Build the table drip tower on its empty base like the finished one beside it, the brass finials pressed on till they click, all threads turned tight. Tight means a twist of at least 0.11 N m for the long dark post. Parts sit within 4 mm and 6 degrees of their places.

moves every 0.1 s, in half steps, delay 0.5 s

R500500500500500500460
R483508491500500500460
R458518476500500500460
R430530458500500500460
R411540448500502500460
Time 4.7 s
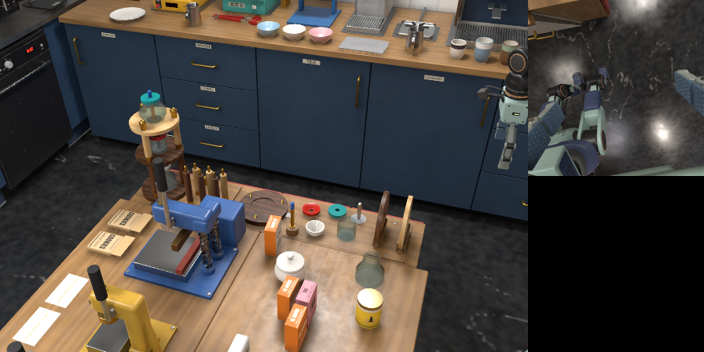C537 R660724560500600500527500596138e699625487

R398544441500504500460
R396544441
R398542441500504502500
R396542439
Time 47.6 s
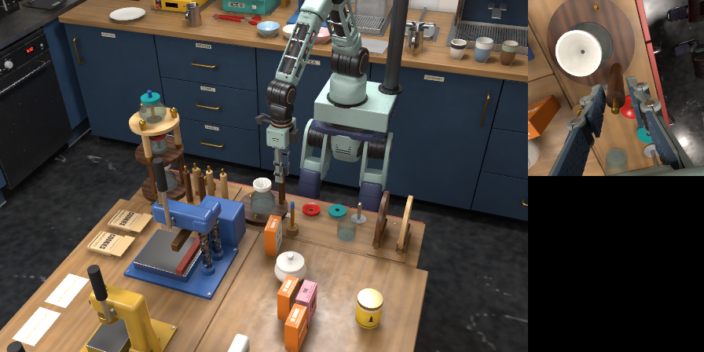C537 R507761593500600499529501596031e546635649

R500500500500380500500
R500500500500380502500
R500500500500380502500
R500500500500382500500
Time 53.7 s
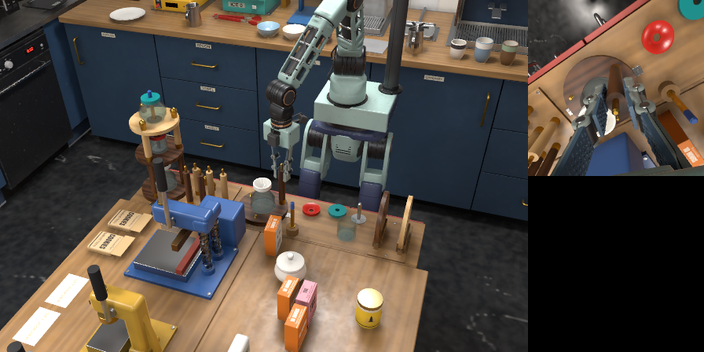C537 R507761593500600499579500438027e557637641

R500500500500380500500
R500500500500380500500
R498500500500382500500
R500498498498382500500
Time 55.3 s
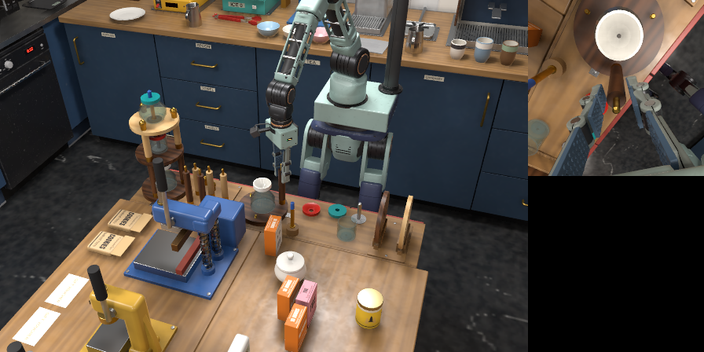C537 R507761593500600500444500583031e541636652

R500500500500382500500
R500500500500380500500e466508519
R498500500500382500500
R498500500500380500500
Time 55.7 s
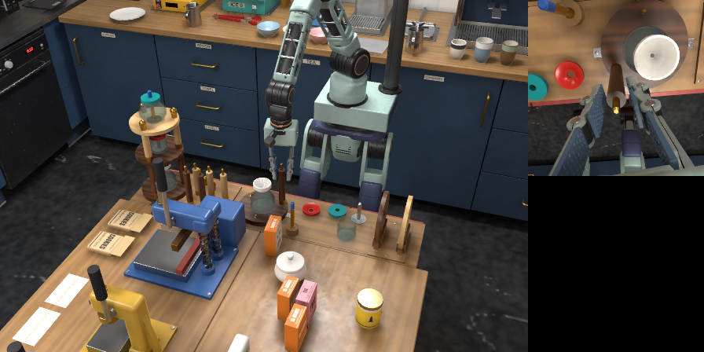C537 R507761593500600500400500508031e536636655

R500502500500380500500
R500500500500382500500
R500500500500380500500
R500500500500382500500
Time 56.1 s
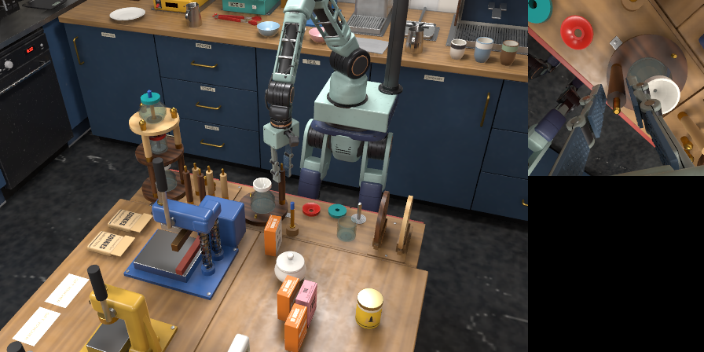C537 R507761593500600501432500427031e529638659

R500502502500390500481
R500500500500432500500
R500500500500474500500
hold
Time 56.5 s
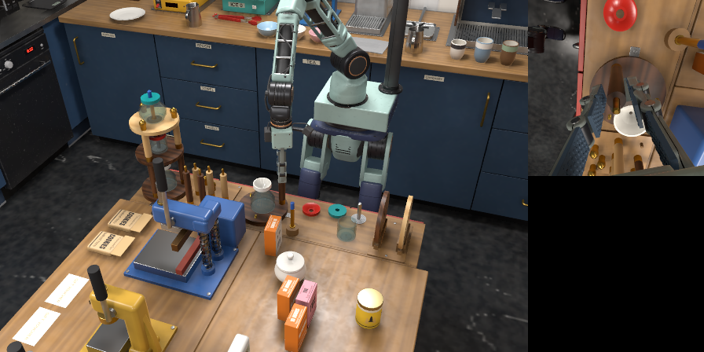C537 R507762593500600501515501401031e522640662

hold
hold
hold
hold
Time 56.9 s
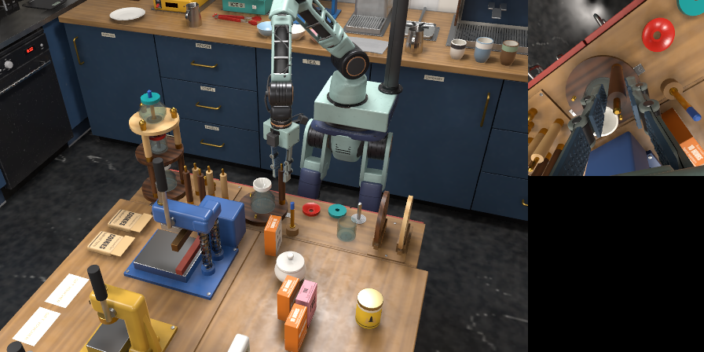C537 R507762593499600501578501437025e516643666

R500500500500550500500
R500500500500600498500e525486488
R500500500500618500500
R500500500500620500500
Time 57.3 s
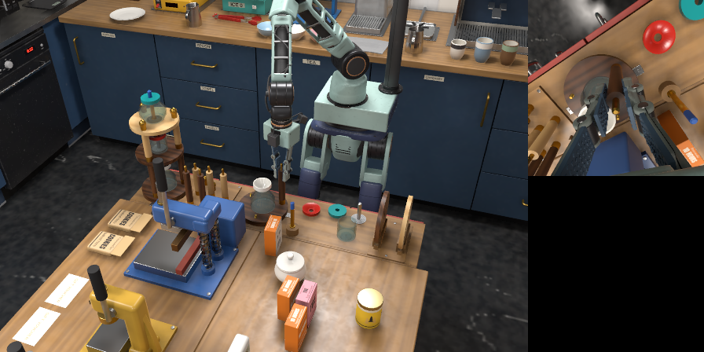C537 R507762593499600501579501439020e516644666

R500500500500622500500
R500500500500620500500
R500500500500620500500
R500500502500618502500
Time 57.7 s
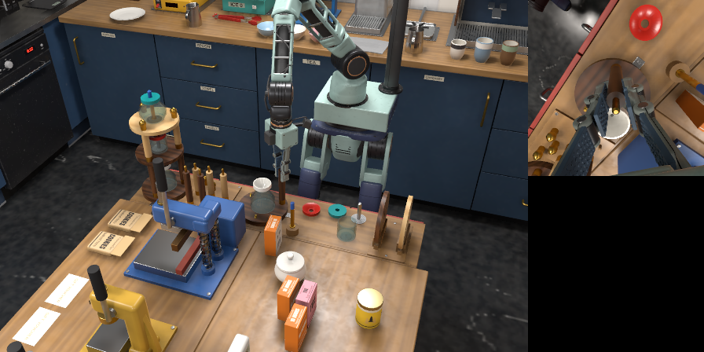C537 R507762593500600501542501409020e519642664

R500500500500618502500
R500500500502618500500
R500500502500620500500e521496488
R500500502500618500500
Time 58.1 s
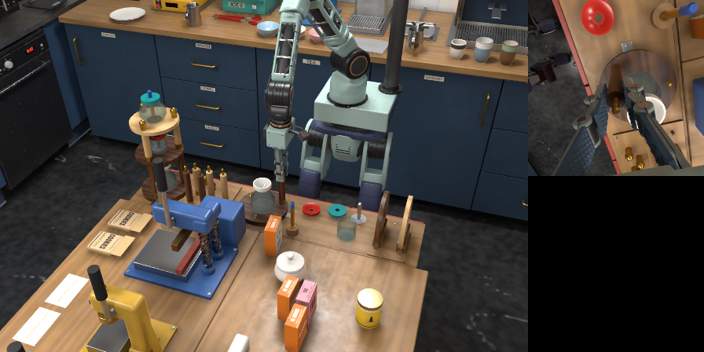C537 R507762593500600500454500411020e527639660

R500500502500620500500
R500500500500618500500
R500500500500620498500
R502500500500620498500
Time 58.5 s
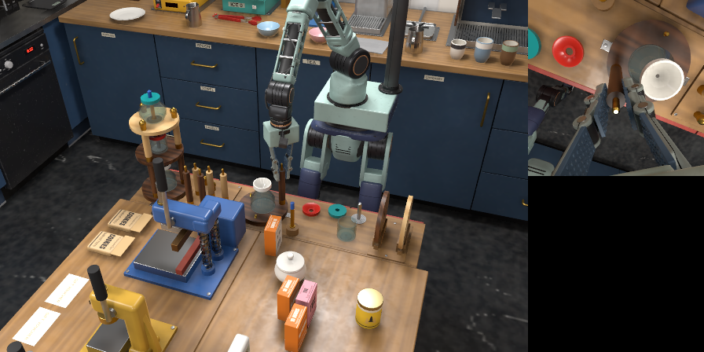C537 R507761593500600500402500479020e533637656

R502500500500618498500
R502500500500620500500
R502500500500618500500
R502500500500620500500
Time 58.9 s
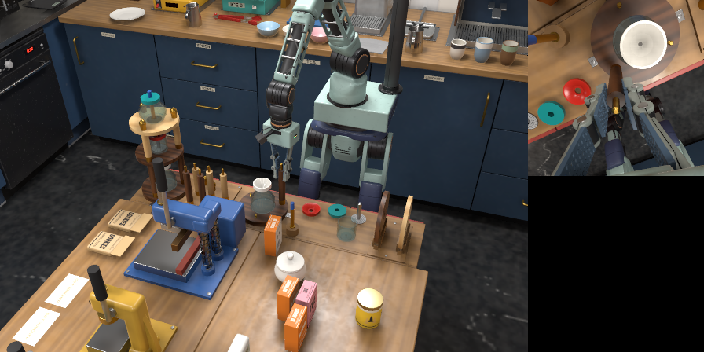C537 R507761593499600499423500564020e539636653

R502500500500620498500
R502500500500618498500
R502500500500620500500
R502500500500620500500e519502486
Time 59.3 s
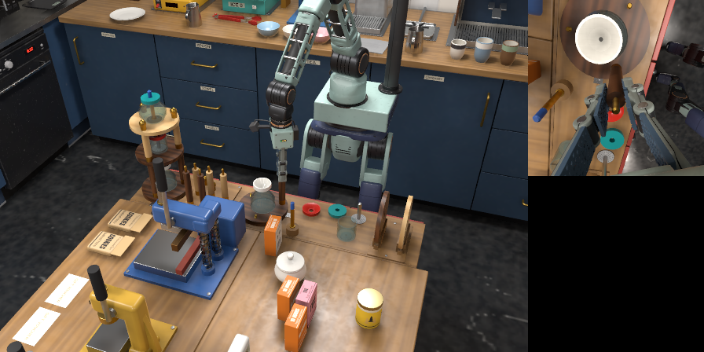C537 R507761593499600500501500600020e544635650

R502500500500620500500
R502500500500620498500
R502502500500620498500
R502502500502610498500e532512475
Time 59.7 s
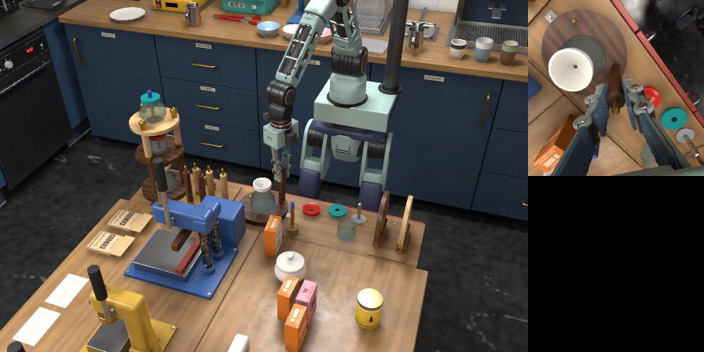C537 R507761593500600499579501562020e549636646

R502502500502570498500
R502502500500526500500
R502502500500506500500
hold
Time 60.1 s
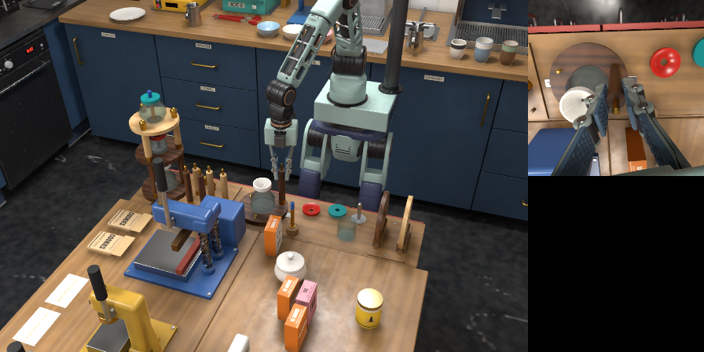C537 R507761593500600499597500476020e554636643

R502500500500500500512
R500500500e506502495
Re507502493
R498502502
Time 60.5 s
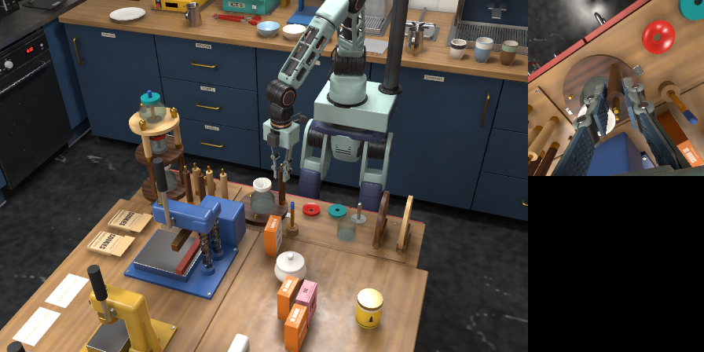C537 R507761593499600499579500439021e559638640

hold
hold
hold
R500470500e519494506
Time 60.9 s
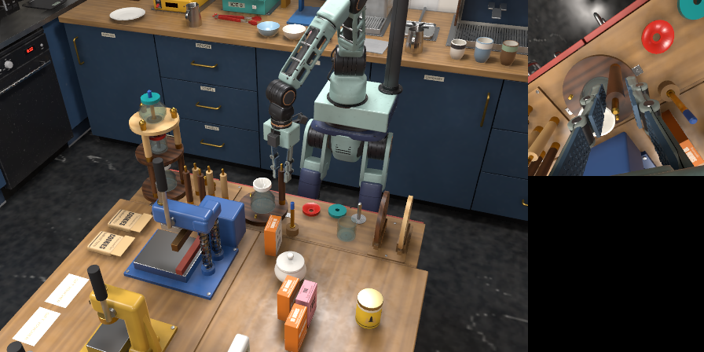C537 R507761592499600499579500439033e559638640

R500438500e526486520
R502422500e521478532
R498422500500494500500
R486438499500464500500
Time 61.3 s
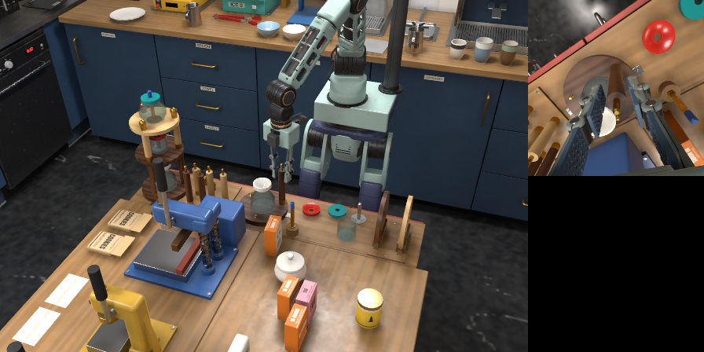C537 R507761593499600499579500439033e560638639

R474456498500430500503
R458472500502406500500
R446480499502396500500
R440486499500390500500
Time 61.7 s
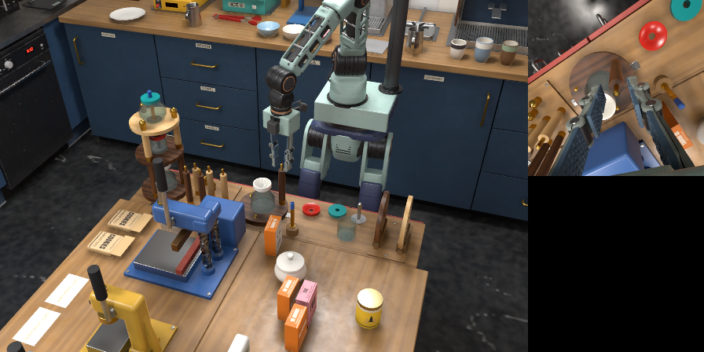C537 R507748593499600499579500439033e564635643

R440490499500390500500
R440494499500390500500
R440496497498390500500
R440498499498390500500
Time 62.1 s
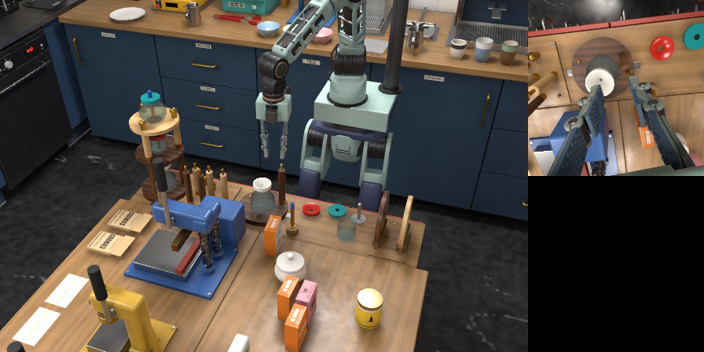C537 R500739593500600499599500490036e560633648

R438498500498390502500
R438500500500390502500
R440500497500390502500
R440502499500390500500
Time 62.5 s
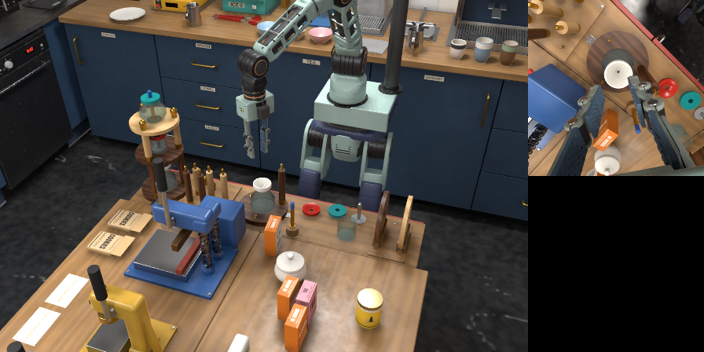C537 R487737593500600500575500566036e550635646

R440502499500390500500
R438504500498390500500
R440506497498390502500
R440508499498390502500
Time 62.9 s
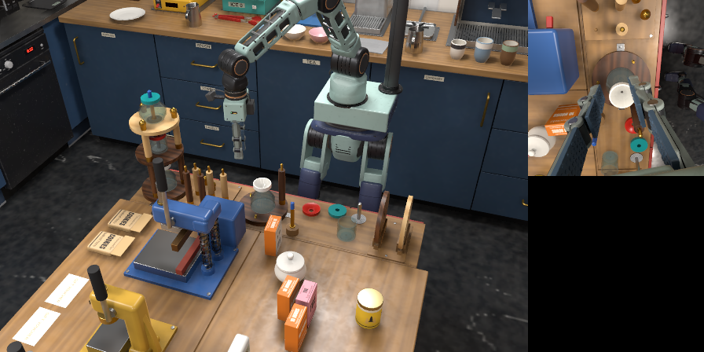C537 R472737593500600500493500600036e537640646

R442512499500392500500
R442514499500394500500
R446518499498398502500
R460518500498416502500
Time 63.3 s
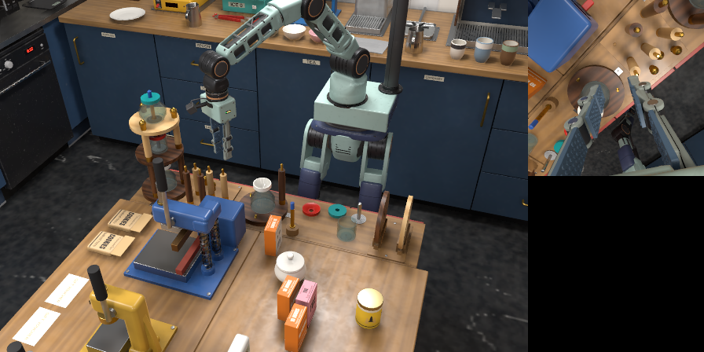C537 R461738593500600500428500570036e528645646

R474518500500438502500
R488512499500466502500
hold
hold
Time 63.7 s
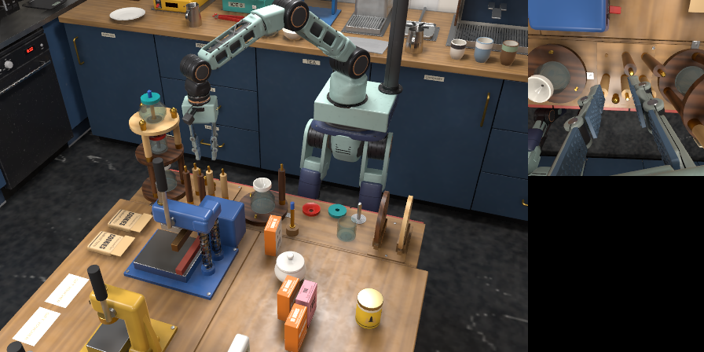C537 R448740593500600500400500496036e516653647

R502500500500500500500
hold
R500516500
R500540500
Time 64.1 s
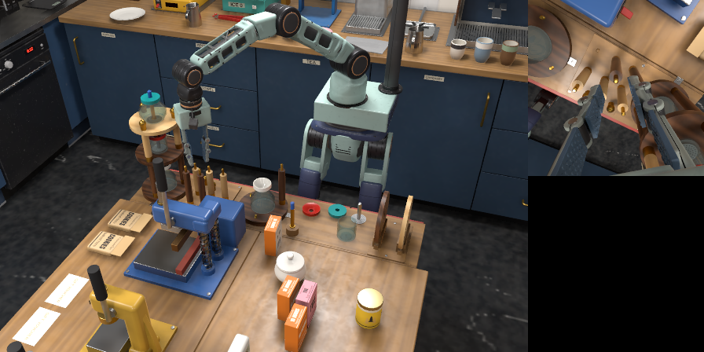C537 R443743593499600500409500459036e510659648

R500562500
R498568498
R500566500
R500562500
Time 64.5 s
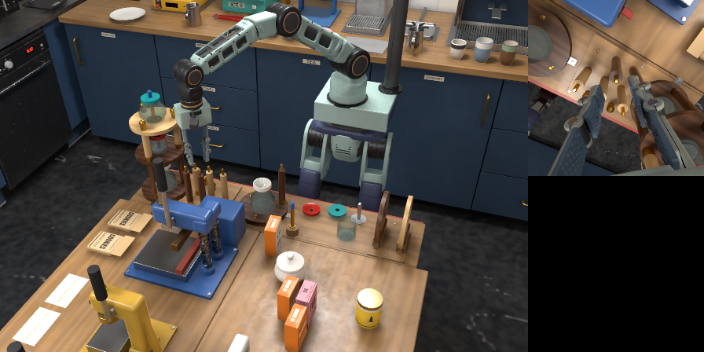C537 R443744593499600500409499459036e510659648

R500544500
R500520500
hold
hold
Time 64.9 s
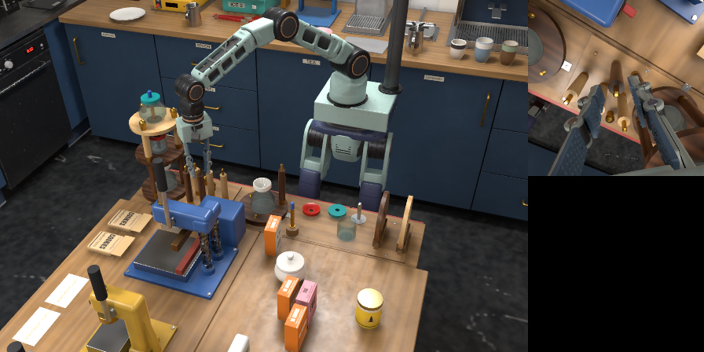C537 R443757593500600500409500459036e509662646

R500498500500500500476
hold
hold
hold
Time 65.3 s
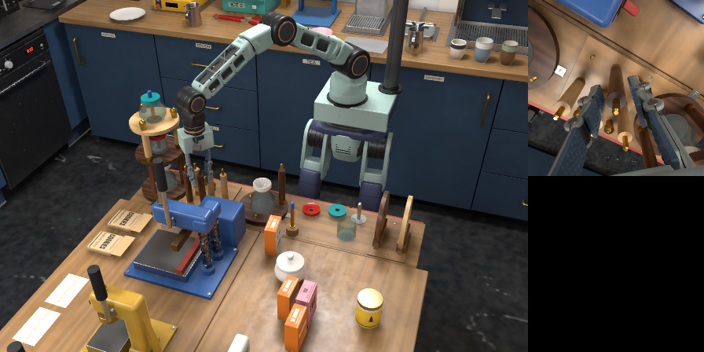C537 R443765593499600500409500459036e507665645

hold
hold
hold
hold
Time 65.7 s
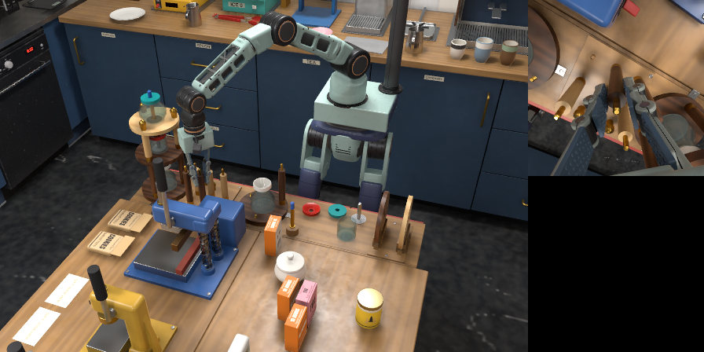C537 R443764593499600500409500459021e507665645

R500480500
R502462500500494500500
R516450495500466500500
R533452487500432500500
R556462477500408500500
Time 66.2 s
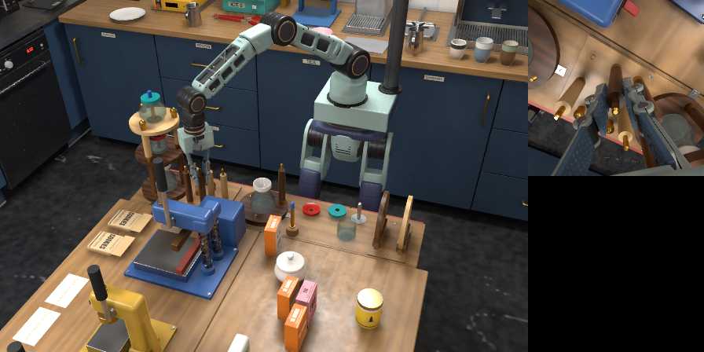C537 R443764593499600500409500459020e507665645

R574474471500394500500
R581486468500390500500
R583492468500390498500
R585498468500390498500
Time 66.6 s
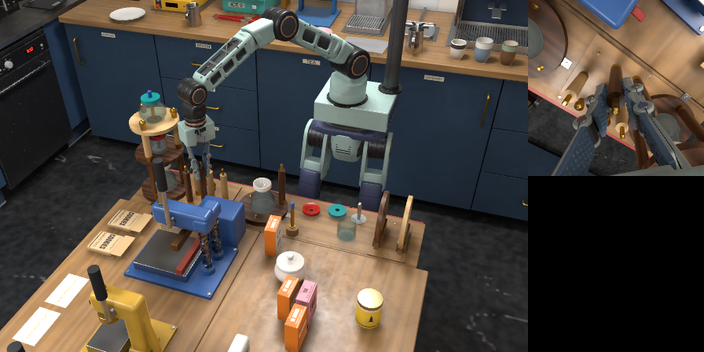C537 R445756592499600500418500443020e508662647

R583504466500390500500
R581510468500392500500
R576516471500398498500
R556522477500418498500
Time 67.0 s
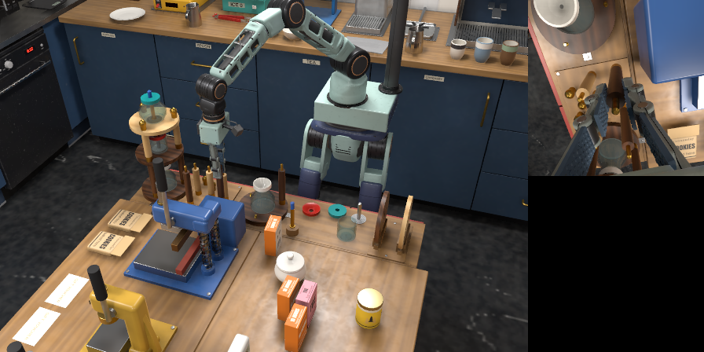C537 R461752586499600500482500402020e514654650

R537526485500440500500
R517518492500466500500
hold
hold
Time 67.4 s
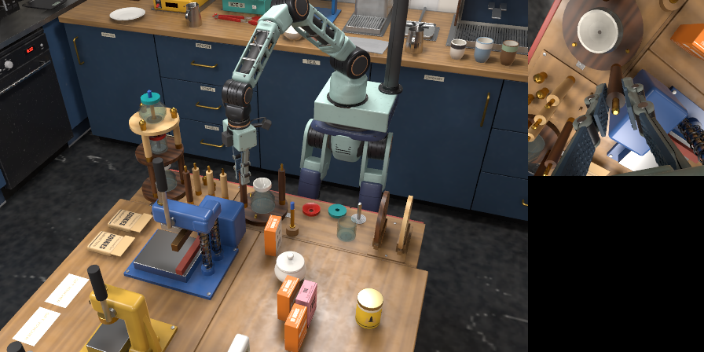C537 R479753578499600500560501420020e517650651

hold
hold
R500502500
R500506500
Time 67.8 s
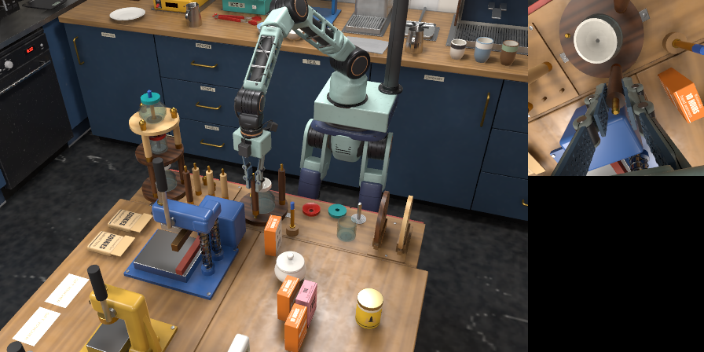C537 R486757575499600501585501448020e516652650

R500508500
R500508500
R500508500
R500508500
R500508500
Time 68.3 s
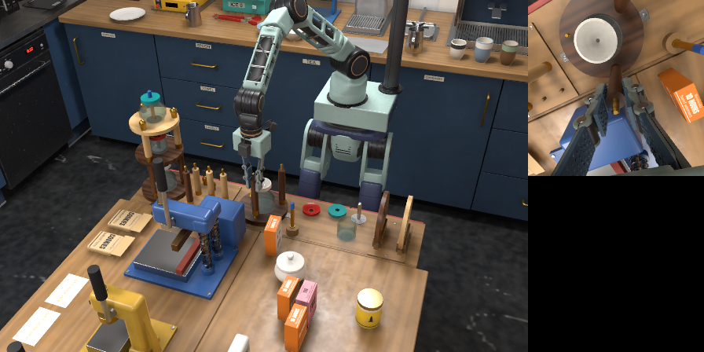C537 R486758575500600500585501448020e516652650

R500508500
R500508500
R502508500
hold
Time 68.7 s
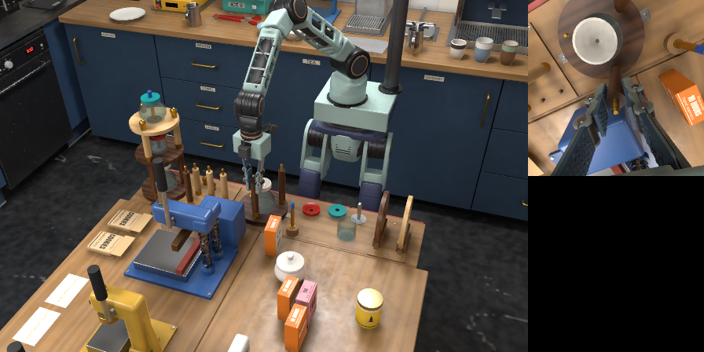C537 R486759575500600501585501448020e515653649

R500500500
hold
hold
hold
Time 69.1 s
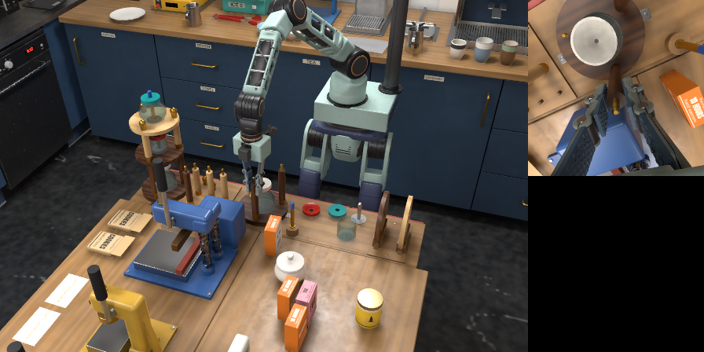C537 R486761575499600500585501448020e515653649

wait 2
R500500502500548500500
R502500500500596500500
R502500500500612500500
R502500500500612500500
R502500500500616500500
R502500498500616500500
R500500498500614500500
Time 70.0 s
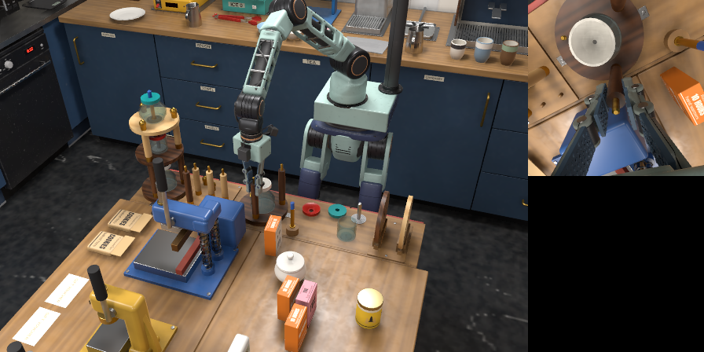C537 R486761575499600500570501428020e517652647

R500500498500614500500
R500500498500614500500
R500500498500614500500
R500500498500614500500
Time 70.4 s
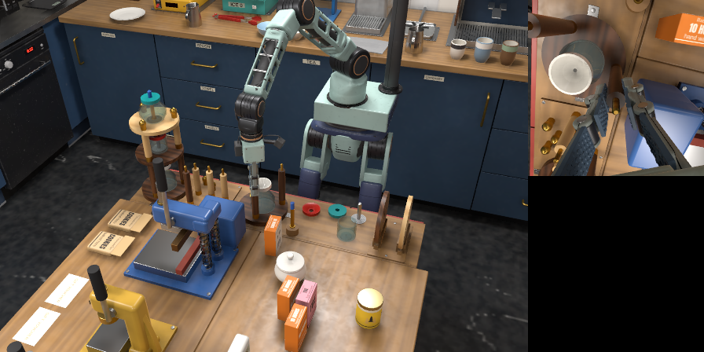C537 R486761575500600500502500400020e521651645

R500500498500614500500
R500500498500614500500
R500500498500614500500
R498500498500614500500
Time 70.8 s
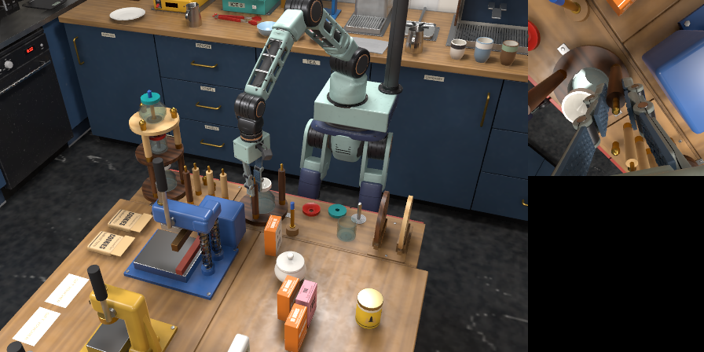C537 R486761575500600500419500441020e528649640

R498500498500614500500
R498500498500614500500
R498500500500614500500
R498500500500614500500
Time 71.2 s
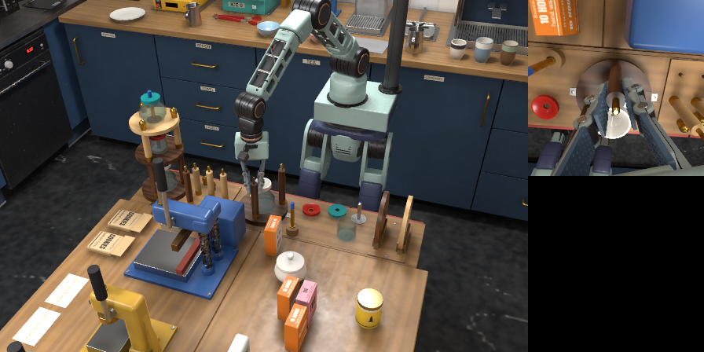C537 R486761575500600500403500523020e534649636

R498500500500614500500
R498500500500614500500
R500500500500614500500
R500500500500614500500
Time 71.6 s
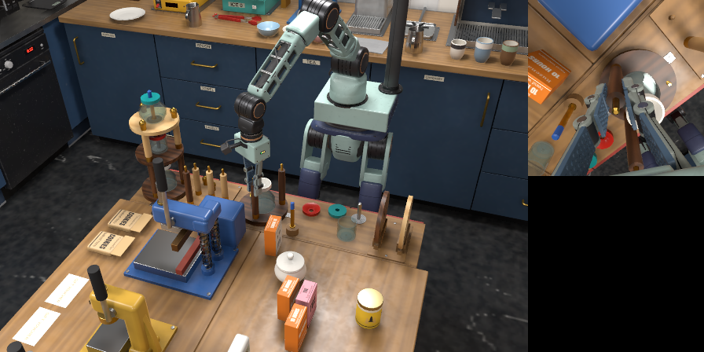C537 R486761575499600500445500583020e538650633

R500500500500614500500
R500500500500612500500
R500500500502614500500
R502500500502614500500
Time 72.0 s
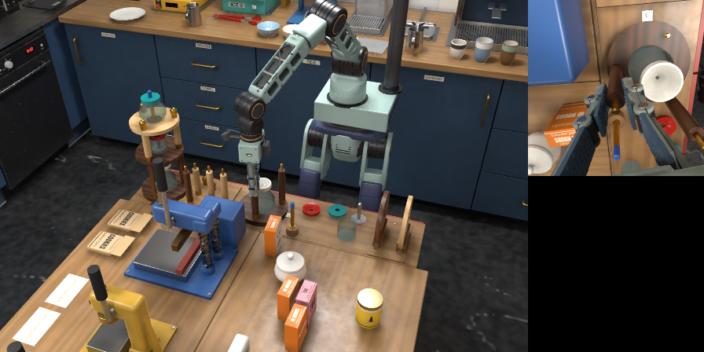C537 R486761575500600500528500596020e543651628

R502500500502614500500
R502500500500614500500
R502500500500606500500
R502500500502568500500
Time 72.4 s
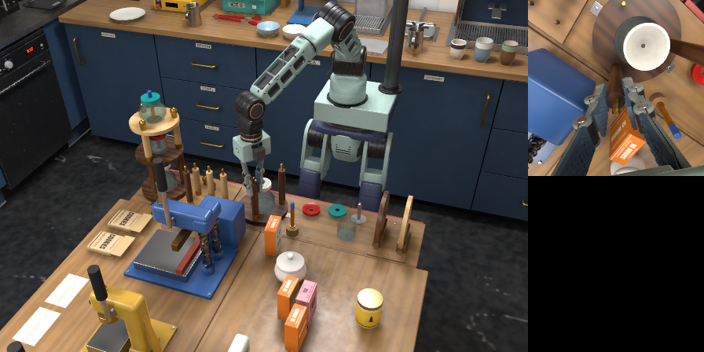C537 R486761575500600499591501542020e548653624

hold
hold
R502500500500500500500
R502500500500500500511
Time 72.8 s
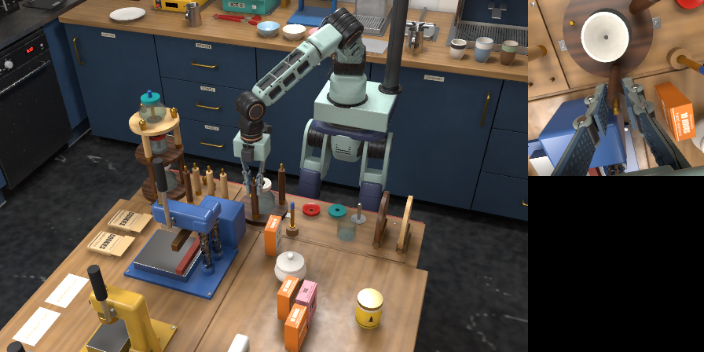C537 R486761575499600499591500459020e554656620

hold
hold
hold
R498500502500492500500
